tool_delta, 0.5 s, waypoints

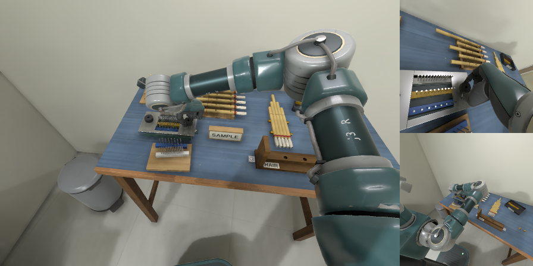R -42 461 439, -1 100 1, 64 0 77, 12, tips 15 28 124, 15 66 125, 7 45 63, -10 43 56, -22 42 51. Base. Head -8 50. Camera 517, 0 77 64, 100 0 0

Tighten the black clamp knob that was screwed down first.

R500499499501499531488t507544477i509456474m500500500r500500500l500500500 B500500500
